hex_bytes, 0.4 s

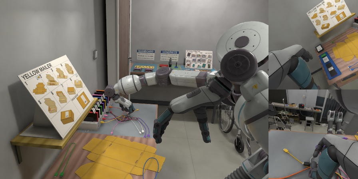R -36 787 1581, 15 93 33, 88 2 -47, 7, tips 24 39 133, 26 77 135, 9 55 93. L 152 346 539, 0 100 0, 100 0 -8, 119, tips 21 14 152, 30 -130 154, 6 -130 154. Base. Camera 825, 1 35 94, 100 -2 0

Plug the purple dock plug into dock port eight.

8317F384B8587FC7CAF2E800800800800800800800800800800800800800800800000800800800800800800800800800800800800
